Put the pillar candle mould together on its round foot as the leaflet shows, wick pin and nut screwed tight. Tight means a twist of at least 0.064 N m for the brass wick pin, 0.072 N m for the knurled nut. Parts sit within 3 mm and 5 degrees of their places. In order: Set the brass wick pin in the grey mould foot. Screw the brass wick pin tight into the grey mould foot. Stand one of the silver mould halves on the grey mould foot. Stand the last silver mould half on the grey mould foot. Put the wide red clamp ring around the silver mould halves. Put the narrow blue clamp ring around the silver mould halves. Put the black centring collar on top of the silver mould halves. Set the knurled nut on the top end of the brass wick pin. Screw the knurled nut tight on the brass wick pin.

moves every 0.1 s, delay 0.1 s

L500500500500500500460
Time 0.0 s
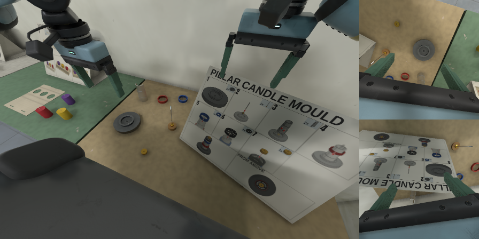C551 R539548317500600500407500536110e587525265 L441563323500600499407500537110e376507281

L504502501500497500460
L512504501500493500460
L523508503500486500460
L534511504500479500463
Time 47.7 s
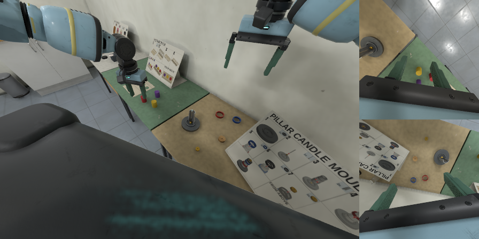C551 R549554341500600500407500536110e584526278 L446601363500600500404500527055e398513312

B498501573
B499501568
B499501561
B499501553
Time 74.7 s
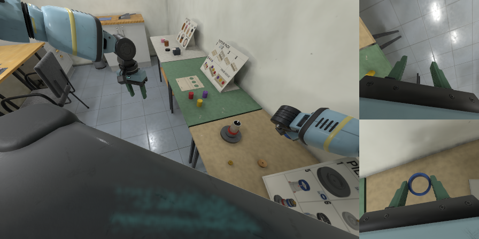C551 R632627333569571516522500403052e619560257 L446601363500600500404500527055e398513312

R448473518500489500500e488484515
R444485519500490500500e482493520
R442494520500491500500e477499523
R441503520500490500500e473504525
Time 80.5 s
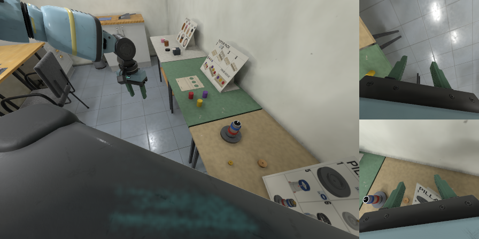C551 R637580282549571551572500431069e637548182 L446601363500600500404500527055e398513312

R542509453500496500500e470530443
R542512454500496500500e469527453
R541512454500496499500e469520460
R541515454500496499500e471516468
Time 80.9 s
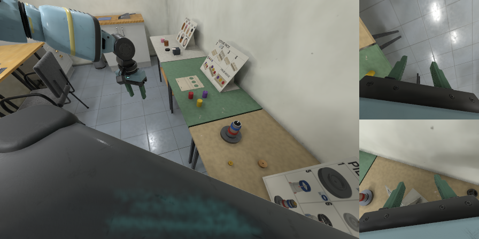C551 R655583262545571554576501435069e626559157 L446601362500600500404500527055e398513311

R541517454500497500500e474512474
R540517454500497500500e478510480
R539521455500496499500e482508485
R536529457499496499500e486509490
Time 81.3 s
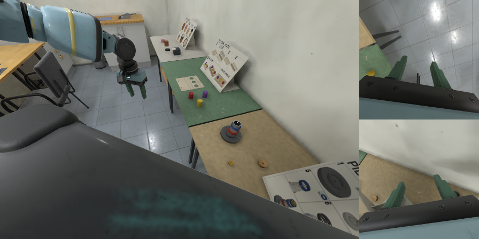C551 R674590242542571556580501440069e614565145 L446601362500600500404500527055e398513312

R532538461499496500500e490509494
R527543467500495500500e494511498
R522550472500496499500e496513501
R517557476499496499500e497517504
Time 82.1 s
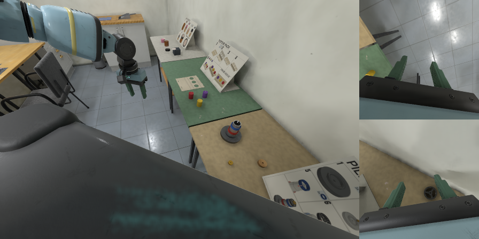C551 R695631218534571561587501451069e610578145 L447601363500600500404500527055e398513312

R505541491499498499500e501523515
R503527494500498500500
R501513497
hold
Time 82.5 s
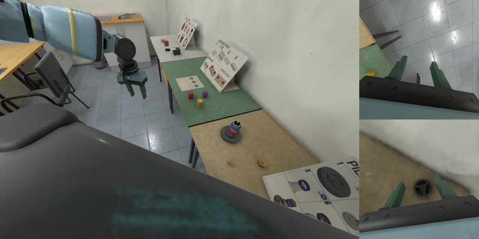C551 R697649214532571563589500454069e610588152 L446601363500600500404500527055e398513312

hold
hold
R501505500
R501511500
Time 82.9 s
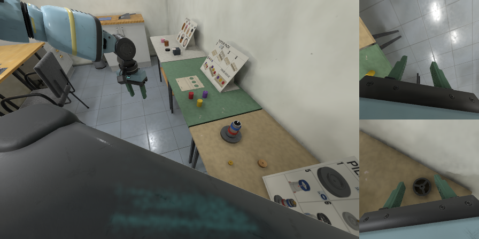C551 R697650213532571563589500454069e610589152 L446601363500600500404500527055e398513312

R500516499499501500500
R500517499
R500514500
R500510500500500500475
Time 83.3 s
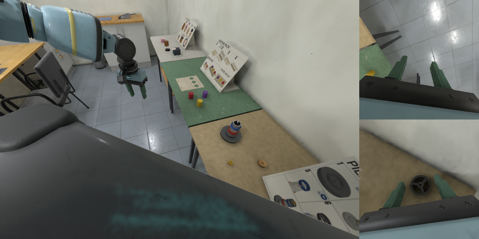C551 R697656213532571562589500454069e610591155 L446601363500600500404500527055e398513312

R500506500
R500503500
hold
hold
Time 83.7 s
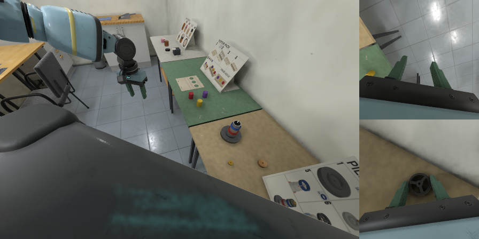C551 R697659213532571562589500454051e611593156 L446601363500600500404500527055e398513312

hold
hold
R500490500
R500478501
R499460506500501500500e500478483
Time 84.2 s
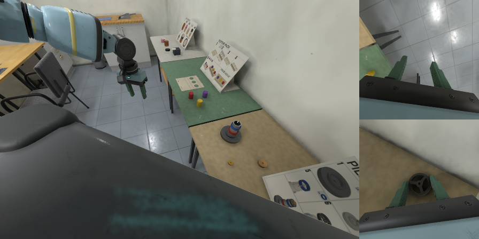C551 R697656213533571562589500454050e610592155 L446601363500600500404500527055e398513312

R496448509e499471479
R494441512500501500500e499469481
R493440514501502500500e498471483
R492440517e500475488
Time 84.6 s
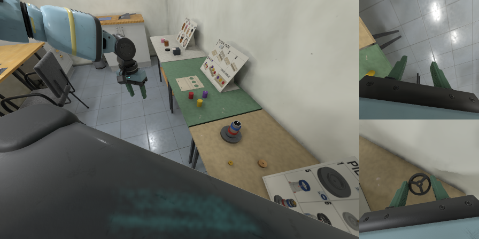C551 R695634217534572561588499452050e611580147 L446601362500600500404500527055e398513312

R490441520501501500500e502477492
R486445524500502500500e503480495
R482449530500502500500e504483498
R477455537501502500500e507486502
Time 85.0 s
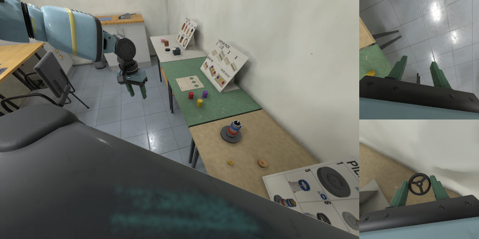C551 R689609226536571560586499449050e611570143 L446601363500600500404500527055e398513312

R473462542500502501500e511490507
R470469545500502501500
R468476548500502500500
R466480549501502500500
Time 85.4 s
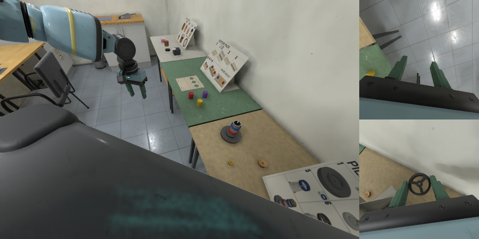C551 R677593244538572559584499446050e615564145 L446601363500600500404500527055e398513312

R465481550e523489524
R465481550501501501500e526491532
R466481549500502501500
R465485549500502500500
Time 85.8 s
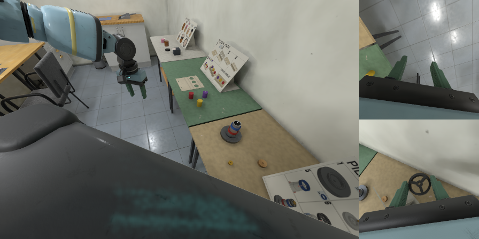C551 R661585265539571558583500444050e625559156 L446601363500600500404500527055e398513312

R464488550500502500500
R463493550
R461498550500502500500
R461505549
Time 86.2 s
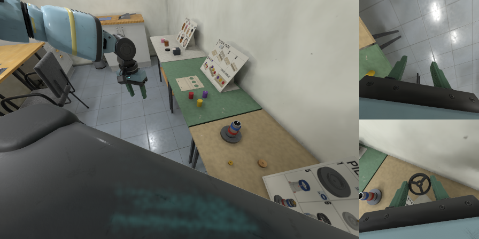C551 R645580286541571557581500442050e636550176 L446601363500600500404500527055e398513312

R461510548500502500500e510480563
R461515546500502500500e504482565
R461519545501502500500e498488566
R462525543501502500500e493495565
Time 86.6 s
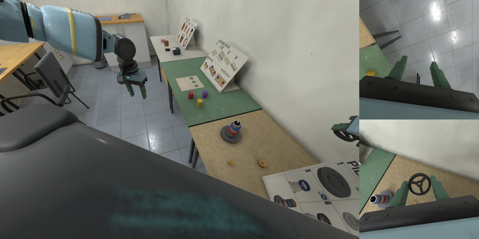C551 R628585307543571556580499439050e640541204 L446601363500600500404500527055e398513312

R463528541500502500500e488501565
R463529541e484505563
R462529541500501501500e479509560
R462529540500502500500e474512557
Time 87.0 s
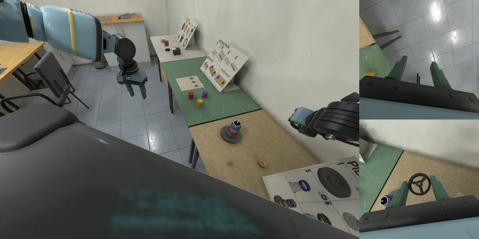C551 R611598324544571554578500437050e634541232 L446601362500600500404500527055e398513312

R462529540501502500500e470515554
R463530540501502500500e466518551
R463530540e463520547
R464527539500501500500e461520541
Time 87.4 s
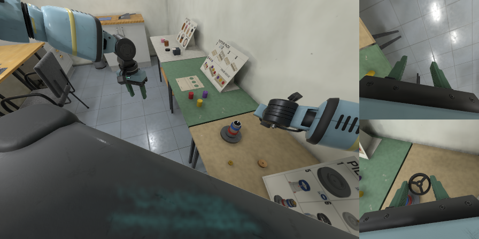C551 R594611342546571553575500434050e621547256 L446601362500600500404500527055e398513312

R467526535500501500500e461520535
R475519527501501500500
R484512518
R494506509
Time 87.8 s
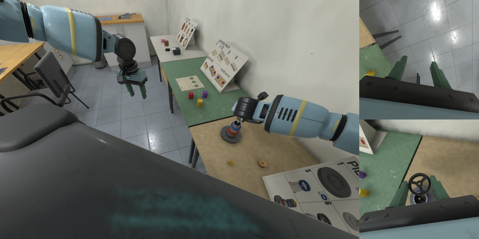C551 R581620355547571552574500433050e605555271 L446601362500600500404500527055e398513312

R499502502500500500500
R501500500
hold
R500500499
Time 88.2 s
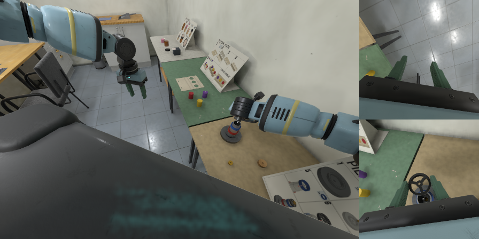C551 R580621357547571552574500433050e602557273 L446601363500600500404500527055e398513312

R497501496
R493501492
R490502489
R488504487
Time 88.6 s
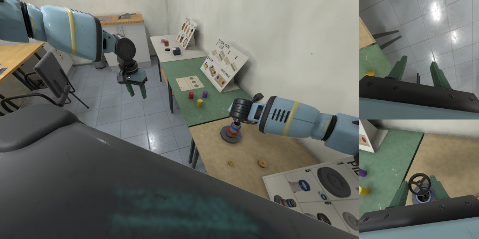C551 R578622354547571553574500433050e602557273 L446601363500600500404500527055e398513312

R491507490
R494509494
R497509497
R499508499
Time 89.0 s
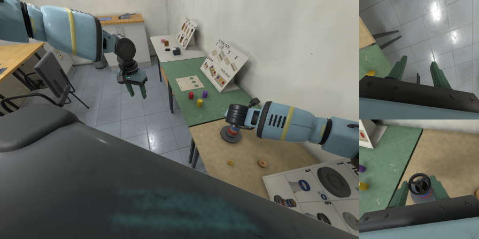C551 R575625350547571552574500433050e602559272 L446601363500600500404500527055e398513312

R500509500
R500512500
R500512500
R500510501
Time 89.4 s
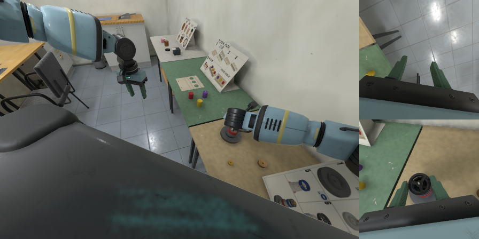C551 R575629350547571552574500433050e601561273 L446601363500600500404500527055e398513312

R500506500
hold
hold
R500502500499500500516
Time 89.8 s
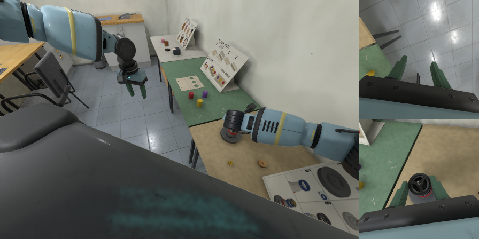C551 R575631351547571553574500433050e601563273 L446601363500600500404500527055e398513312

R500501500
hold
hold
hold
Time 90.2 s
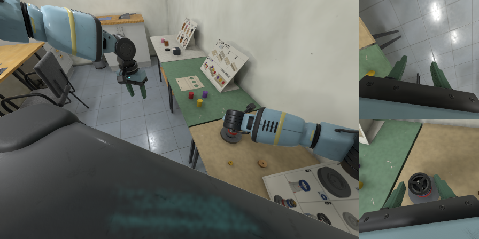C551 R575631351547571552574500433066e600563273 L446601363500600500404500527055e398513312

hold
R496493495e501493500
R489487489500498501476e504489499
R479490484497489503500e510488495
R470499480492478506500
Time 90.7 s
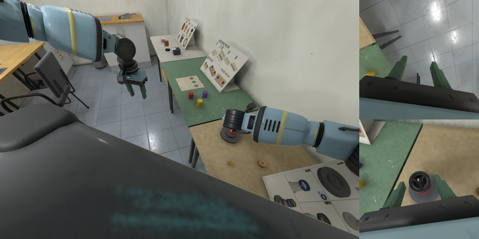C551 R572628348546571553575500434066e601560273 L446601363500600500404500527055e398513312

R466509479488468507500
R465516477485462507500
R469521472482459505500e514492489
R476522469482458503500e510490492
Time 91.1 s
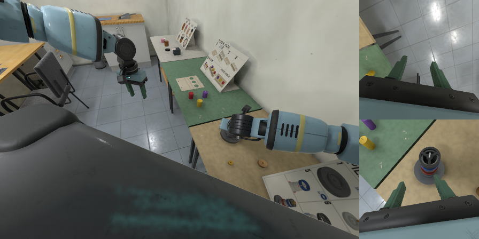C551 R559632339517583553596499472064e608558268 L446601363500600500404500527055e398513312

R486523466482458500500e508490494
R493523464483459498500e505493497
R503521465484460495500
R511520466485460492500
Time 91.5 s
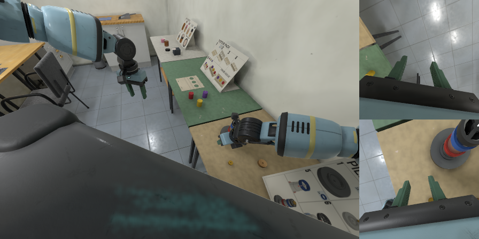C551 R552641324490595530594499533042e612554266 L446601363500600500404500527055e398513312

R518518468486462491500
R521515471488464490500
R519511478492472491500
R513508485495481493500
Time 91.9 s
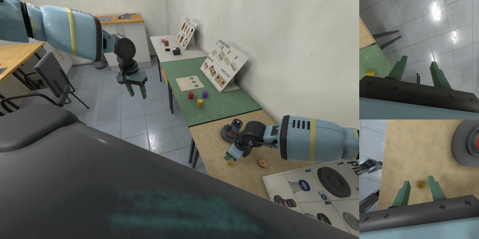C551 R559649310494600505562500579042e612553265 L446601363500600500404500527055e398513312

R507504492497489496500
hold
hold
R500506500
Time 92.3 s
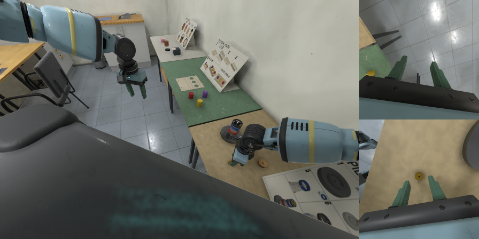C551 R563651306500600500545500589042e612552265 L446601363500600500404500527055e398513312

R500512500
R500516500
R500517500e494508504
R500515499500500499500
